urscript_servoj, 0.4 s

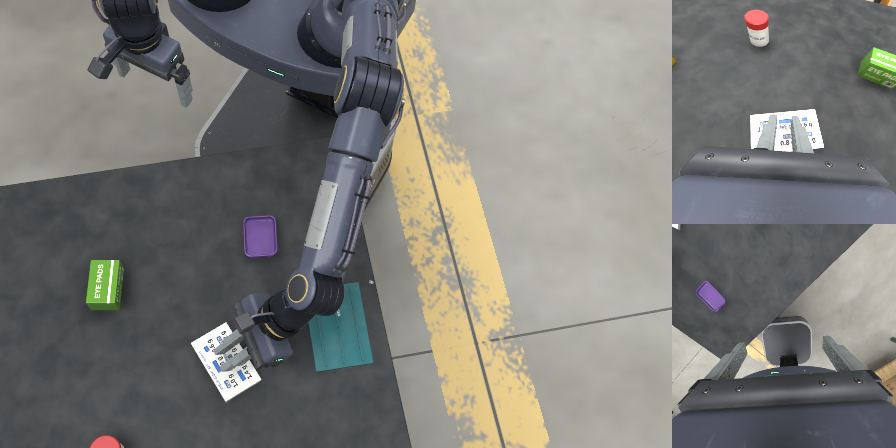R joints -42 32 -9 76 -12 84 36, 446 -3 249, 0 0 -100, 0 -100 0, 110. L joints 15 59 -6 49 34 47 99, 745 291 51, 54 -45 -71, -64 -77 0, 20. Torso joints 465. Camera 995 586 1383, -38 -17 -91, -47 88 3
servoj([-0.7382, 0.5578, -0.1658, 1.3267, -0.2040, 1.4640, 0.6312]) # right
rq_move(0) # right
servoj([0.2594, 1.0345, -0.1034, 0.8485, 0.5995, 0.8228, 1.7351]) # left
rq_move(210) # left
set_torso([0.465])

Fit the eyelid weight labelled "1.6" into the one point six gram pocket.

servoj([-0.7385, 0.5571, -0.1657, 1.3277, -0.2041, 1.4635, 0.6317]) # right
servoj([0.1949, 1.0411, -0.1352, 0.9628, 0.6366, 0.5811, 1.8363]) # left
rq_move(213) # left
